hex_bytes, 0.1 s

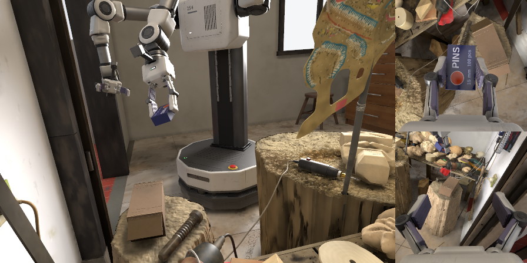R -334 79 896, 38 9 -92, -87 -29 -39, 96. L -93 105 561, 11 81 -58, -92 30 25, 44. Camera 383, -2 29 96, 100 7 0

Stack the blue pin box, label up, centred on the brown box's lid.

80080080080080080000085A85081F810838735903
